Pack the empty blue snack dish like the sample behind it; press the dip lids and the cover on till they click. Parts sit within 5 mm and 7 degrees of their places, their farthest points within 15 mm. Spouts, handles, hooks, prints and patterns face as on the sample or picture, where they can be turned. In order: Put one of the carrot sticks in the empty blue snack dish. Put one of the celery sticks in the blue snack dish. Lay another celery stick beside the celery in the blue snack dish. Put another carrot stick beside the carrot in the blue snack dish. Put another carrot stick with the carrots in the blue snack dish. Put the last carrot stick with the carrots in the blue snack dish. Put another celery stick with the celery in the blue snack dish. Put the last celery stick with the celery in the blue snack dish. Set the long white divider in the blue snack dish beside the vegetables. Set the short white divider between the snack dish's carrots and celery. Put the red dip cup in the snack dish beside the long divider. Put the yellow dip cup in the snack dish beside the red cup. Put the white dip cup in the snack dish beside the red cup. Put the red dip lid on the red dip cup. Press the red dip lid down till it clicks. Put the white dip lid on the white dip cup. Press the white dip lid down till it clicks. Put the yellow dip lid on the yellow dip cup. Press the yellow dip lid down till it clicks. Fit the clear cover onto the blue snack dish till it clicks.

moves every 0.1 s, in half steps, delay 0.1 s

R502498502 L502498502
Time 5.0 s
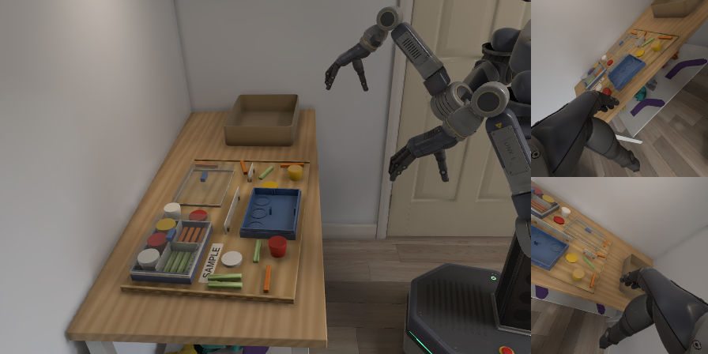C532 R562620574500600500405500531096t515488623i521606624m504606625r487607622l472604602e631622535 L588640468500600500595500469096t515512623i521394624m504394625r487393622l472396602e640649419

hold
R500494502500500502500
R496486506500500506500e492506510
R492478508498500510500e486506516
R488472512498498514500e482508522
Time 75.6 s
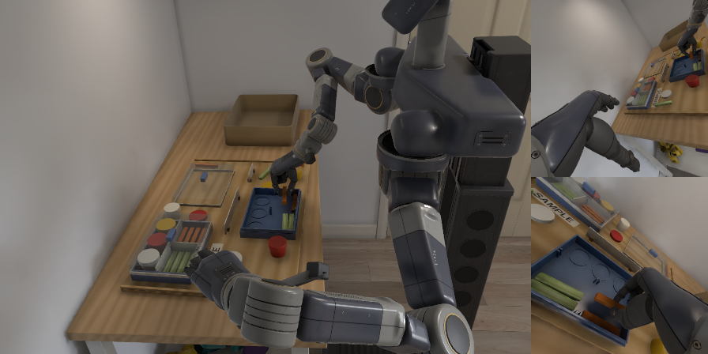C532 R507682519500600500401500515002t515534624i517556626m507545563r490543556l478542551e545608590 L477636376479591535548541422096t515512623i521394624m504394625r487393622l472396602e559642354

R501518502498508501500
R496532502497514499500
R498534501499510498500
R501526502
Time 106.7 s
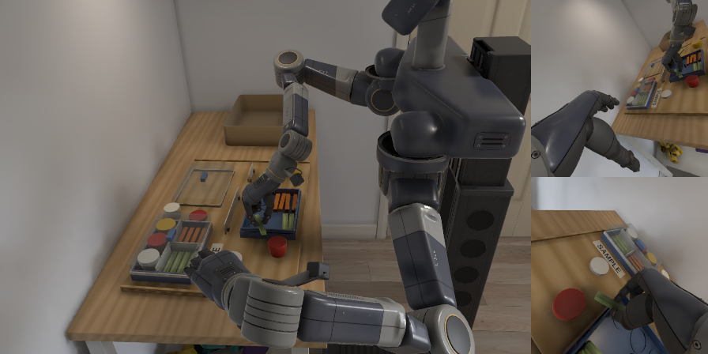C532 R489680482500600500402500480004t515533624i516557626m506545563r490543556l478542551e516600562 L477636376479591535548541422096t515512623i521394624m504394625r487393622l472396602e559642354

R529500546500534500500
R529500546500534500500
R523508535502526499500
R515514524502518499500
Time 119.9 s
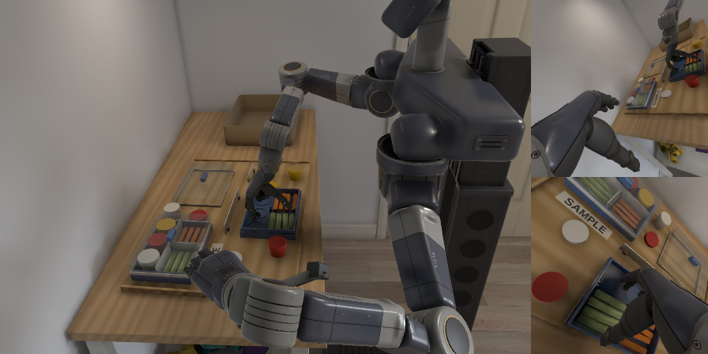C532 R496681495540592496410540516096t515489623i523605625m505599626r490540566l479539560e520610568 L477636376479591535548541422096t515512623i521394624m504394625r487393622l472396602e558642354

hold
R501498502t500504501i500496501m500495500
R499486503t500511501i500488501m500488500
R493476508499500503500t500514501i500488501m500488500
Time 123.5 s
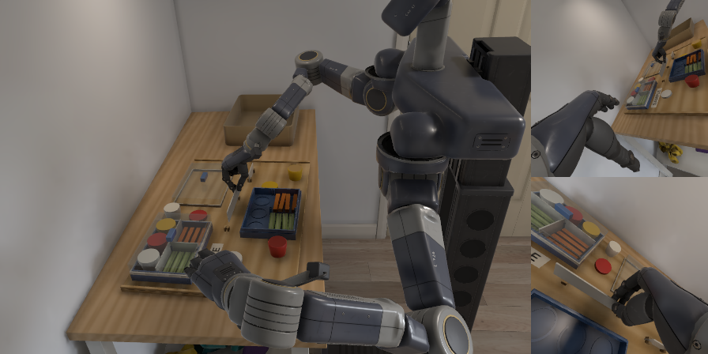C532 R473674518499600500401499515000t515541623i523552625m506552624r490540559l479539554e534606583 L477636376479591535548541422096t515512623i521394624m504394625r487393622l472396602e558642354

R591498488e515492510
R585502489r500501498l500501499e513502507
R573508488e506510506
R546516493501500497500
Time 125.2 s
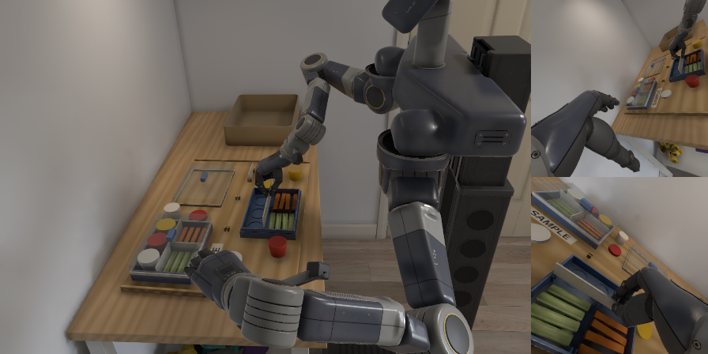C532 R495679515495600499401495514000t515541623i523552625m506552624r490542556l478542551e539610587 L477636376479591535548541422096t515512623i521394624m504394625r487393622l472396602e559642354

R503504501
R503506501
R503510501
R503514501
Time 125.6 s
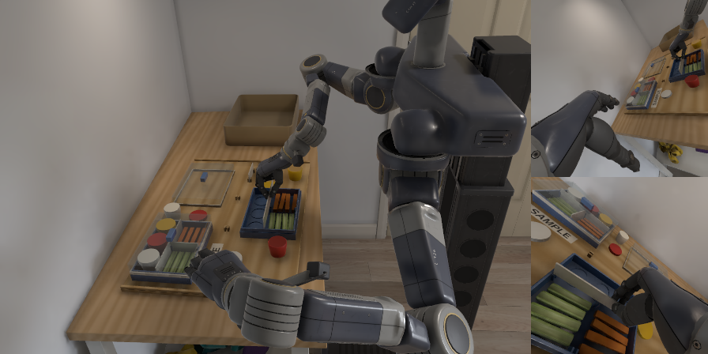C532 R496680515494600500401494514000t515541623i523552625m506552624r490542556l478542551e539611587 L477636376479591535548541422096t515512623i521394624m504394625r487393622l472396602e559642354

hold
hold
hold
R503508501
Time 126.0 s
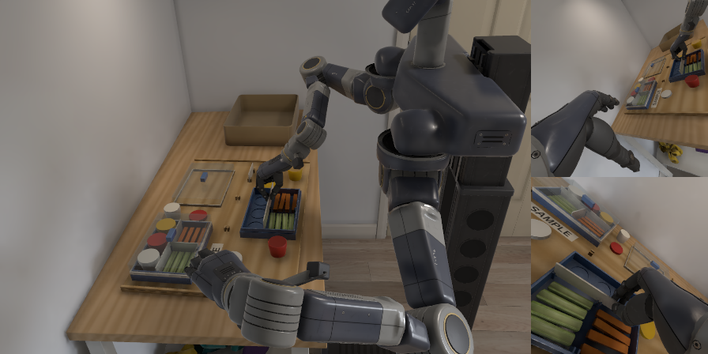C532 R496682515494600500401494514000t515541623i523552625m506552624r490542556l478542551e539613587 L477636376479591535548541422096t515512623i521394624m504394625r487393622l472396602e559642354

R503518501
R501518502e498510496
R501514502e496502497
hold
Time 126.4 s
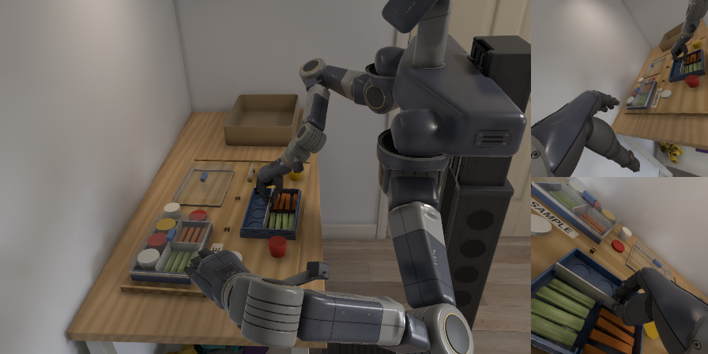C532 R495685515494600500401494514000t515541623i523552625m506552624r490542556l478542551e539615587 L477636376479591535548541422096t515512623i521394624m504394625r487393622l472396602e559642354

R503500501
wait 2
Rt502521491i497488495m500490495
R501500502500502500500t499500500i500499500m500499500
Rt500498500i500501500m500501500
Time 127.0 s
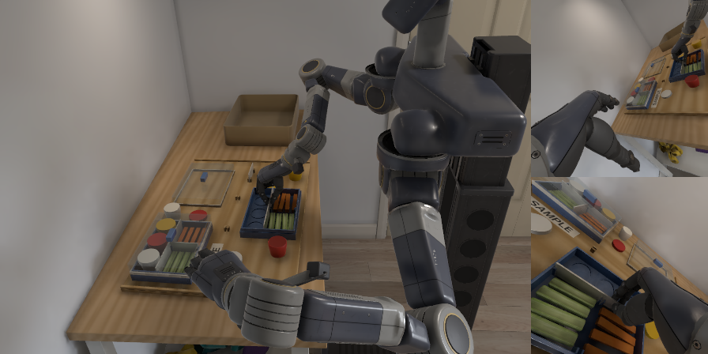C532 R496686515494600500401494514000t515541623i523552625m506552624r490542556l478542551e539615586 L477636376479591535548541422096t515512623i521394624m504394625r487393622l472396602e559642354

R503498501t500498500i500503500m499503500
R503488501t500498499i500504499m500504499
R503474501t500493500i500509500m500508500r500499502l500499501
R503470501r501497503l500499504
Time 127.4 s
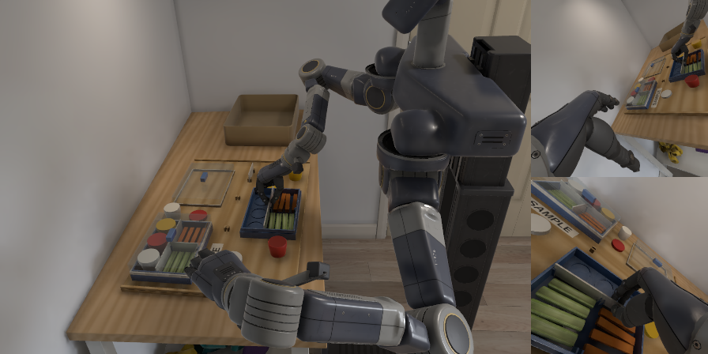C532 R496685515494600500401494514003t515538623i523555625m506555625r490542556l478542551e539614586 L477636376479591535548541422096t515512623i521394624m504394625r487393622l472396602e559642354

R501472502t500495501r500499506l500499503
R501482502500498500500l501499505
Rr500500504
R503500501m500501500r500500502l500500503
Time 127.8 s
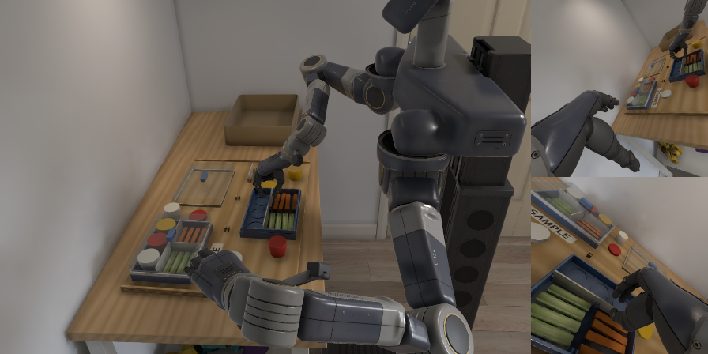C532 R495679515494600500401494514016t515531624i523563626m506562625r490540561l478540555e539611587 L477636376479591535548541422096t515512623i521394624m504394625r487393622l472396602e559642354

Rr500500502l500500502
Rr500500502
Rr500500502
R500500509r500500502l501500501
R495500521e517488511
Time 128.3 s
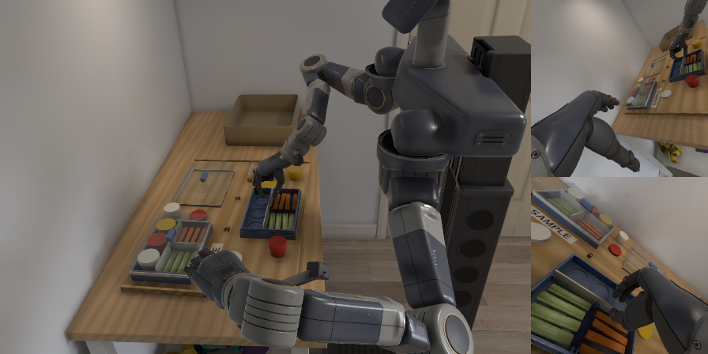C532 R496679515494600500401494514017t515531624i524563626m506563625r490540565l478540558e539611587 L477636376479591535548541422096t515512623i521394624m504394625r487393622l472396602e559642354

R489498540e535478522
R485498560499502498500l500499501e552468529
R480500577
R475500586499500498500
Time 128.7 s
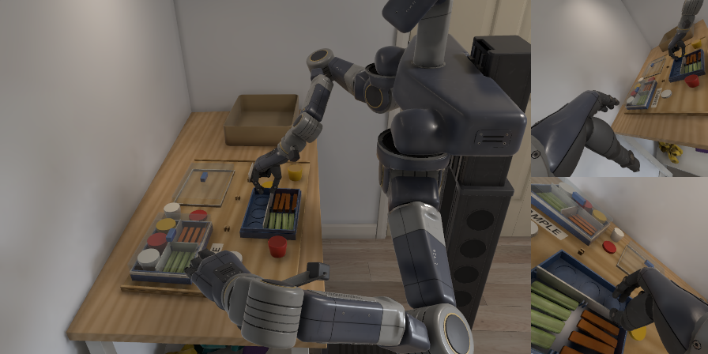C532 R493679523495600500401495514017t515531624i524563626m506563625r490540566l479540559e547607592 L477636376479591535548541422096t515512623i521394624m504394625r487393622l472396602e559642354

R474500588501500497500
R473498589501500497500e550458512
R473498589501500497500e540458506
R474498588501502497500e530462502
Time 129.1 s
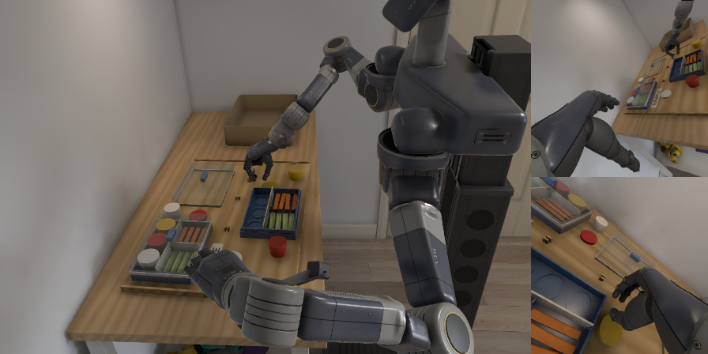C532 R487679542497600500401497514017t515531624i524563626m506563625r490540566l479539560e560599597 L478636377479591535548541422096t515512623i521394624m504394625r487393622l472396602e559642354

R475498586
R477498580499500498500
R483504561499500498500
R489514535
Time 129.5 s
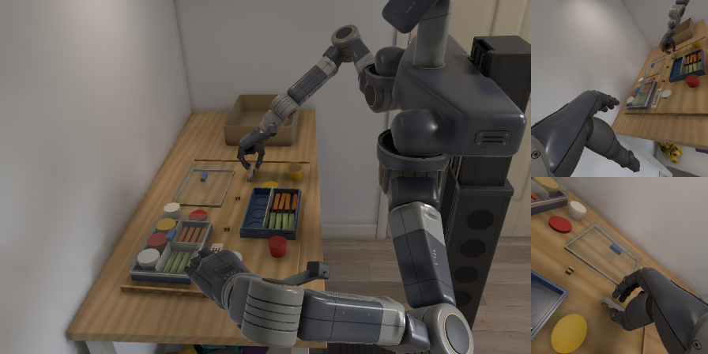C532 R481679561499600500401499515017t515531624i524563626m506563625r490540566l479539560e566592597 L477636377479591535548541422096t515512623i521394624m504394625r487393622l472396602e558642354

R498518513
hold
R503500501
hold
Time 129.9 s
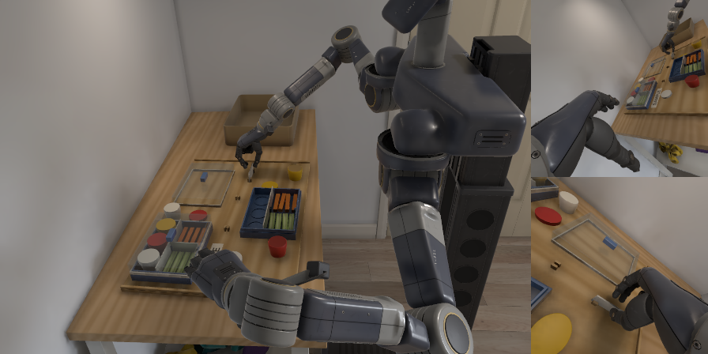C532 R479682566500600500401500515017t515531624i523563626m506563625r490540566l479539560e566593597 L477636377479591535548541422096t515512623i521394624m504394625r487393622l472396602e559642354

hold
hold
hold
R502500499
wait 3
R500512500502500499500t500504500i500494499m500496500
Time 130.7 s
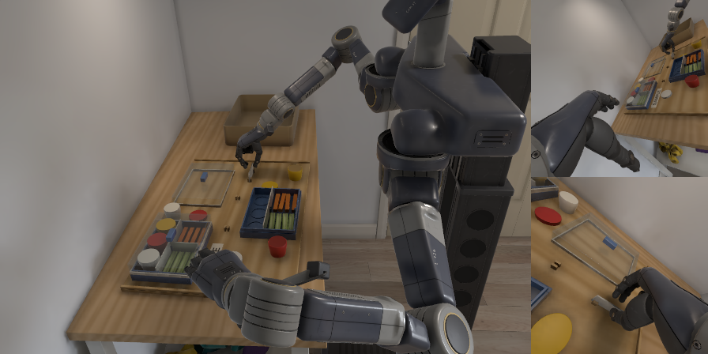C532 R479682566499600500401500515017t515531624i523563626m506563625r490540566l479539560e566593597 L477636377479591535548541422096t515512623i521394624m504394625r487393622l472396602e559642354

R501522502e486514499
R501522502t500504500i500495500m500496500
R501518502t500504500i500496500m500496500
R503510501t500504500i500496500m500496500
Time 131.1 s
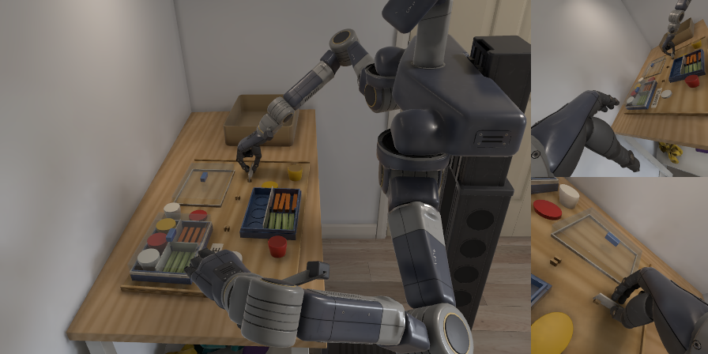C532 R479686566500600500401500515008t515535624i524558625m506559625r490540566l479539560e565596597 L477636377479591535548541422096t515512623i521394624m504394625r487393622l472396602e559642354

Rt500504500i500495500m500496500
Rt500504500i500496500m500495500
Rt500504500m500496500
Rt500501500i500499500m500500499
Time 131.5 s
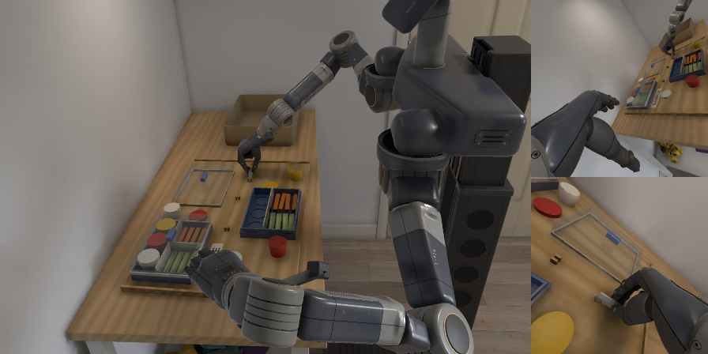C532 R479687566500600500401500515001t515538625i524554626m506554625r490540566l479539560e565597597 L477636377479591535548541422096t515512623i521394624m504394625r487393622l472396602e559642354

R502498499t502517493i498492496m499494496r500500498l500501498
R502486499t504533483i496484492m499486491r500500497l501500497
R502470499t506542473i494478488m498480488
R504446498500492500500t506539475r500500497l501501497e517466498
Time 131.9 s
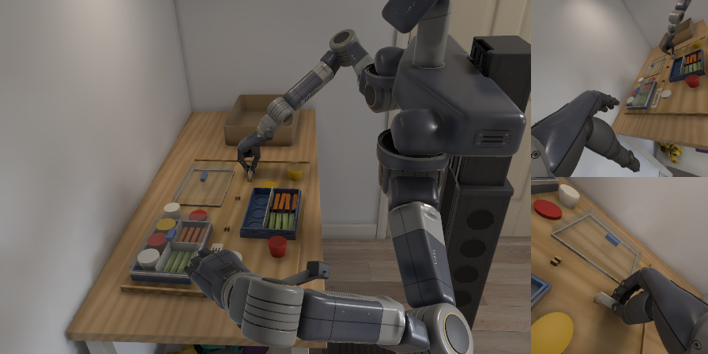C532 R479685566500600500401500515000t515541624i525553625m505553624r490540564l479539558e565596597 L477636377479591535548541422096t515512623i521394624m504394625r487393622l472396602e559642354

R504428495500482500500t506539475r500500497l501500497e529468498
R510420488500472500500i493478488e539482502
R513420477499466498500r500500497l500500498e546514510
R515426469500464500500e536522508
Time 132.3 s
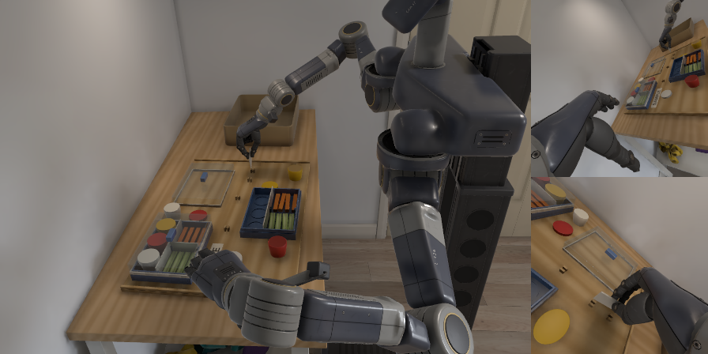C532 R480669564500600501400500499000t515542623i524553625m507554624r490540561l479539555e571590597 L477636376479591535548541422096t515512623i521394624m504394625r487393622l472396602e559642354

R519436463500464500500r500501497l500500498e524506503
R522448456500464500500
R523460449499464498500r500501498l500501498
R525470446499464498500
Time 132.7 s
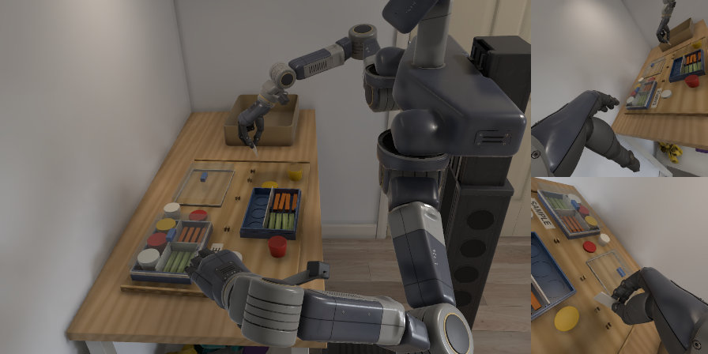C532 R484656555500600501404500472000t515542623i525553625m507554624r490540558l479539553e578592598 L477636377479591535548541422096t515512623i521394624m504394625r487393622l472396602e558642354

R525478446500464500500
R525484446498466501500t506538476r499501499l500501499e491506500
R526490443498466501500e484510500
R526494443500466500500e480516501
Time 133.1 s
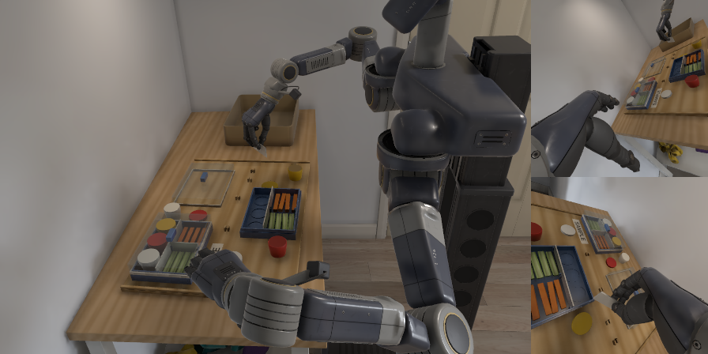C532 R490651542500600500415500447000t516542623i525553625m507554624r490541557l478541551e577594599 L477636377479591535548541422096t515512623i521394624m504394625r487393622l472396602e558642354

R528498442499464498500r500502499e476518502
R528498442499464498500e473516501
R527500440500466500500e470516500
R527502440500466500500e464514496
